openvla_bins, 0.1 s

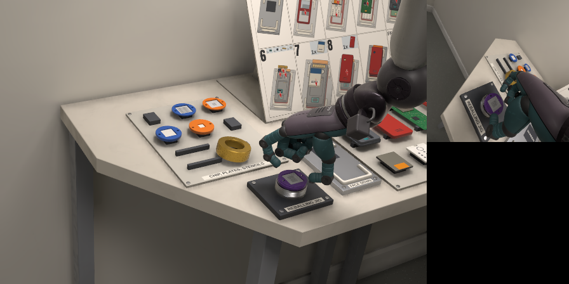R 126 53 1019, -15 83 54, -88 -36 31, 31, tips 16 16 107, 16 78 108, 6 44 73, -10 41 64, -21 39 58. Base. Camera 608, 9 -85 -53

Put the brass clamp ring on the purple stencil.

128 125 126 132 133 139 82 128 128 128 128 128 128 128 128 128 128 128 128 128 128 128 128 128 128
